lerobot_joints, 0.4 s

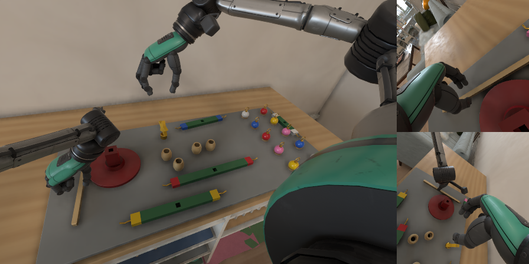R joints -36 116 48 93 135 -63 -48, 519 -280 279, 0 1 -100, 45 89 0, 43, tips 14 18 125, 24 76 125, 6 76 126, -10 40 66, -21 39 60. L joints 94 -5 -108 62 68 -100 137, 540 -19 50, 0 1 -100, -38 -92 0, 26, tips 14 -26 125, 23 -67 126, 7 -67 125, -10 -40 66, -22 -39 60. Torso joints 221. Base. Head -40 34. Camera 134 -57 519, 54 -53 -65, -64 -77 10
{"right_j1.pos": -35.6, "right_j2.pos": 115.7, "right_j3.pos": 47.7, "right_j4.pos": 92.9, "right_j5.pos": 135.1, "right_j6.pos": -62.9, "right_j7.pos": -48.4, "right_grip.pos": 45, "right_thumb_x.pos": 14.5, "right_thumb_y.pos": 17.9, "right_thumb_z.pos": 124.8, "right_index_x.pos": 23.6, "right_index_y.pos": 75.9, "right_index_z.pos": 125.3, "right_middle_x.pos": 6.0, "right_middle_y.pos": 75.9, "right_middle_z.pos": 125.6, "right_ring_x.pos": -9.6, "right_ring_y.pos": 40.2, "right_ring_z.pos": 66.3, "right_little_x.pos": -21.3, "right_little_y.pos": 39.1, "right_little_z.pos": 59.8, "left_j1.pos": 93.8, "left_j2.pos": -5.0, "left_j3.pos": -107.9, "left_j4.pos": 62.4, "left_j5.pos": 68.3, "left_j6.pos": -99.7, "left_j7.pos": 136.9, "left_grip.pos": 27, "left_thumb_x.pos": 14.5, "left_thumb_y.pos": -26.1, "left_thumb_z.pos": 124.6, "left_index_x.pos": 23.4, "left_index_y.pos": -67.4, "left_index_z.pos": 125.7, "left_middle_x.pos": 6.5, "left_middle_y.pos": -67.5, "left_middle_z.pos": 125.0, "left_ring_x.pos": -9.8, "left_ring_y.pos": -40.4, "left_ring_z.pos": 66.1, "left_little_x.pos": -21.5, "left_little_y.pos": -39.1, "left_little_z.pos": 59.8, "t1.pos": 220.5, "forward.pos": 0.0, "left.pos": 0.0, "turn_left.pos": 0.0, "pan.pos": -40.0, "tilt.pos": 34.3}

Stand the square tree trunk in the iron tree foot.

{"right_j1.pos": -35.6, "right_j2.pos": 115.7, "right_j3.pos": 47.7, "right_j4.pos": 92.9, "right_j5.pos": 135.2, "right_j6.pos": -62.9, "right_j7.pos": -48.4, "right_grip.pos": 45, "right_thumb_x.pos": 14.6, "right_thumb_y.pos": 17.6, "right_thumb_z.pos": 124.8, "right_index_x.pos": 23.5, "right_index_y.pos": 76.0, "right_index_z.pos": 125.4, "right_middle_x.pos": 6.0, "right_middle_y.pos": 76.1, "right_middle_z.pos": 125.6, "right_ring_x.pos": -9.6, "right_ring_y.pos": 40.2, "right_ring_z.pos": 66.3, "right_little_x.pos": -21.1, "right_little_y.pos": 39.1, "right_little_z.pos": 59.9, "left_j1.pos": 89.7, "left_j2.pos": -5.4, "left_j3.pos": -106.2, "left_j4.pos": 60.3, "left_j5.pos": 63.8, "left_j6.pos": -99.4, "left_j7.pos": 136.4, "left_grip.pos": 28, "left_thumb_x.pos": 14.6, "left_thumb_y.pos": -25.8, "left_thumb_z.pos": 124.6, "left_index_x.pos": 23.5, "left_index_y.pos": -67.6, "left_index_z.pos": 125.7, "left_middle_x.pos": 6.5, "left_middle_y.pos": -67.6, "left_middle_z.pos": 125.1, "left_ring_x.pos": -9.9, "left_ring_y.pos": -40.4, "left_ring_z.pos": 66.2, "left_little_x.pos": -21.3, "left_little_y.pos": -39.1, "left_little_z.pos": 59.9, "t1.pos": 220.7, "forward.pos": 0.1, "left.pos": -0.1, "turn_left.pos": 0.0, "pan.pos": -40.0, "tilt.pos": 34.2}
